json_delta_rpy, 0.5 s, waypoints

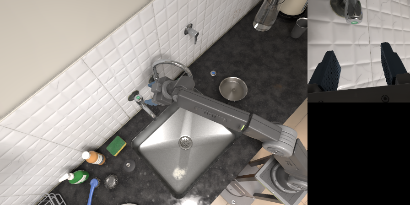R 616 205 1197, 63 41 -66, -59 80 -6, 62. Camera 290 356 1914, 37 -17 -91, -67 -73 -14

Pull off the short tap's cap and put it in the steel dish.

{"arm": {"position": {"x": 54.0, "y": 17.2, "z": -18.1}, "rotation": {"roll": 6.0, "pitch": -2.1, "yaw": -4.5}}}
